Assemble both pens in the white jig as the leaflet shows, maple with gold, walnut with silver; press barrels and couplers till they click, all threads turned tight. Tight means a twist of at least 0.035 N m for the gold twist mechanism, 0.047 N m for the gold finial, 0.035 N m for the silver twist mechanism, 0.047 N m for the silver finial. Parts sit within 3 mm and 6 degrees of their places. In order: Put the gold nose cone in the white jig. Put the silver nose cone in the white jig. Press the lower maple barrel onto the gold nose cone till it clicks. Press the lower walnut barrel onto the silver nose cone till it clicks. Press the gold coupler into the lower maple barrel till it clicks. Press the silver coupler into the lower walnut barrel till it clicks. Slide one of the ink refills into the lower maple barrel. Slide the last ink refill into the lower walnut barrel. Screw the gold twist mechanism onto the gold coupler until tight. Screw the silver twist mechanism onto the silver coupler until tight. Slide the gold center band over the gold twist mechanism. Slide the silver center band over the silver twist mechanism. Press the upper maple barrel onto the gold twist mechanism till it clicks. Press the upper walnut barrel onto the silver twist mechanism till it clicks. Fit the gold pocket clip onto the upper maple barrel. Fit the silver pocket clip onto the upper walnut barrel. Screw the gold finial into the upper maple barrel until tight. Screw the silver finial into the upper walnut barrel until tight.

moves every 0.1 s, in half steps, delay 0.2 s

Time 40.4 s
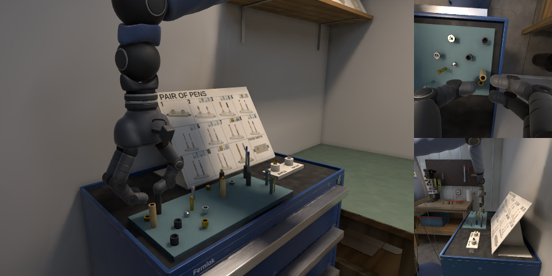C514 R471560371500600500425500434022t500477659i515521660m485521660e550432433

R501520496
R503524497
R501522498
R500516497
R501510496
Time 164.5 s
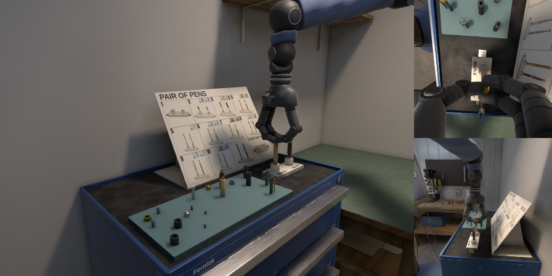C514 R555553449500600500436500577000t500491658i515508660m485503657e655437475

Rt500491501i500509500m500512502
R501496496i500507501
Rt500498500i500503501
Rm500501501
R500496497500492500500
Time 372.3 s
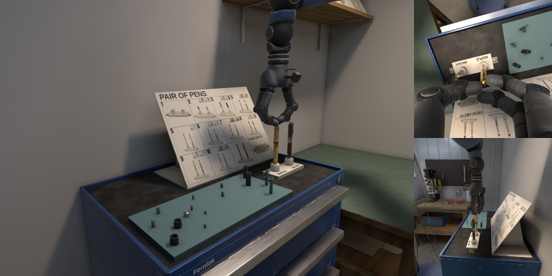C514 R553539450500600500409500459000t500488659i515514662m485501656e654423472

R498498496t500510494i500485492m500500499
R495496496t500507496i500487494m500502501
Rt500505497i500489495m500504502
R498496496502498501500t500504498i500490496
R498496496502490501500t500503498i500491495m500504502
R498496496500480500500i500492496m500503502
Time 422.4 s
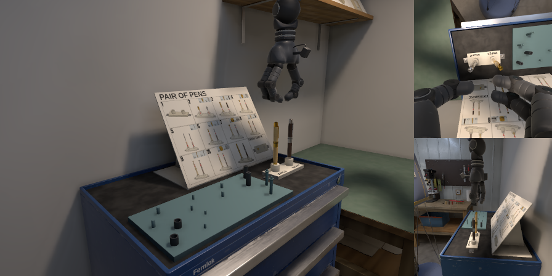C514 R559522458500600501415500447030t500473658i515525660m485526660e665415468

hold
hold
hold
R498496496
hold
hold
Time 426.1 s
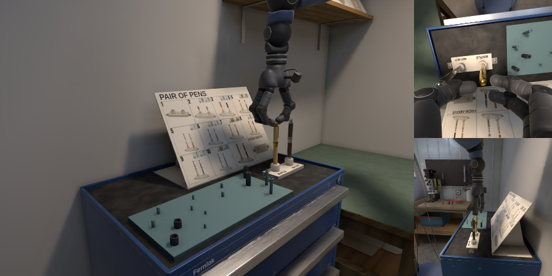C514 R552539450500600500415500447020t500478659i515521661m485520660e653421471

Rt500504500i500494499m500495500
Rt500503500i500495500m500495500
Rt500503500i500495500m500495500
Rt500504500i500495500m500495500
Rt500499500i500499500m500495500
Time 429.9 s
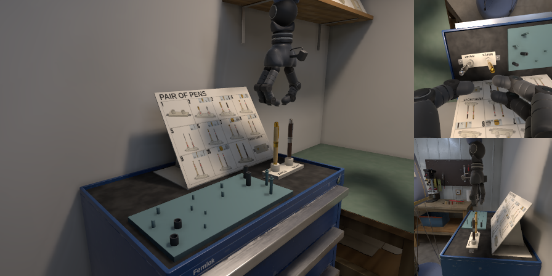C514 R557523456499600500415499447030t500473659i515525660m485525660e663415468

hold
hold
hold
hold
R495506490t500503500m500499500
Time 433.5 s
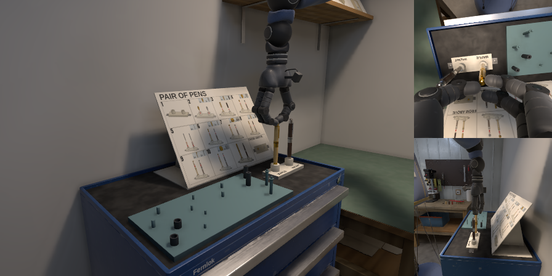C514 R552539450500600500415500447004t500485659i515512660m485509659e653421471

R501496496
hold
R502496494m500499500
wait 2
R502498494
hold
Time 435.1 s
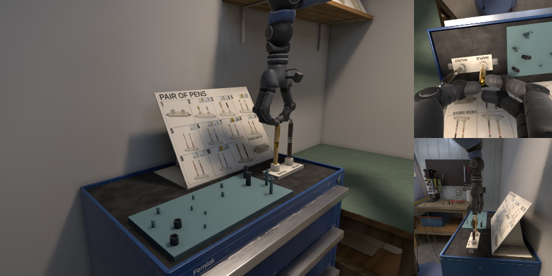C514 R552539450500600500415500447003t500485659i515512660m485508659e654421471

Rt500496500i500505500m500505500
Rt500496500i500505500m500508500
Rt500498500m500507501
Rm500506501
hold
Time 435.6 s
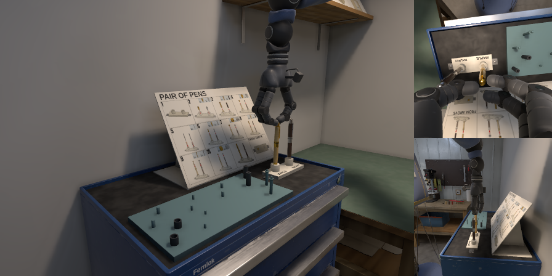C514 R552539450500600500415500447013t500481659i515517660m485514659e654421471

hold
R501488496t500493500i500507500m500508501
R500474497e507488495
R505456504e514482493
R512442513t500497500m500503500e528484492
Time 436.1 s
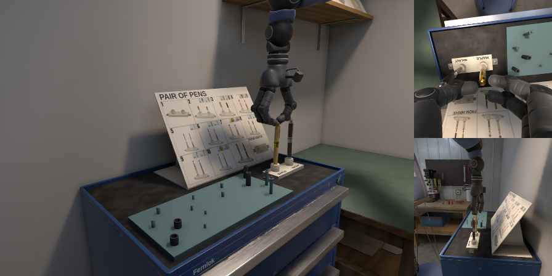C514 R552538450500600500415500447021t500478658i515521660m485521660e654419470

R519440521e536486492
R522446527
R519458524
R516478519
R509492511
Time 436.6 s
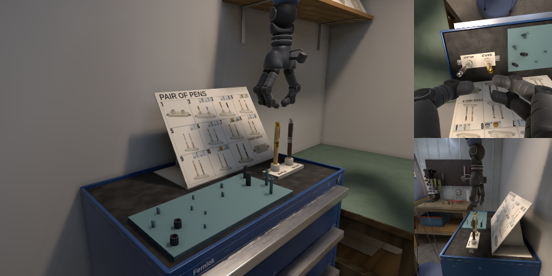C514 R557524456499600500415499447030t500473658i515525660m485525660e663415468

hold
hold
hold
R501496496
hold
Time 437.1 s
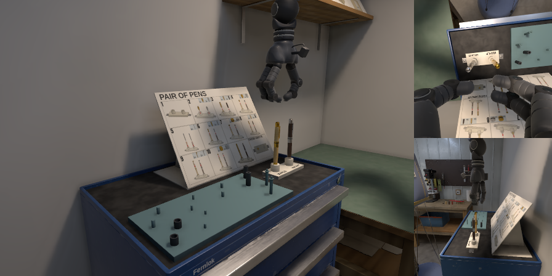C514 R558522458500600500415500447030t500473658i515525660m485525660e664415468

hold
hold
hold
hold
hold
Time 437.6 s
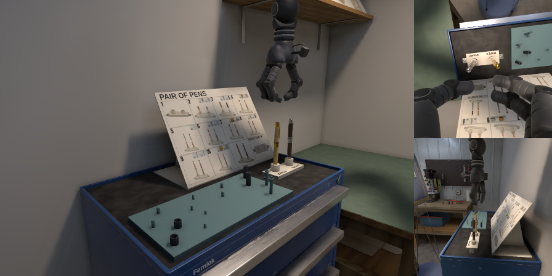C514 R558522458500600500415500447030t500473658i515525660m485525660e664415468

hold
hold
hold
hold
hold
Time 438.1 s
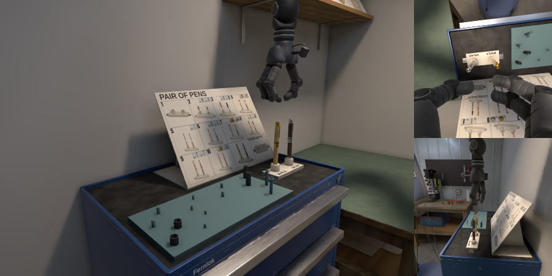C514 R558522458500600500415500447030t500473658i515525660m485525660e664415468

done
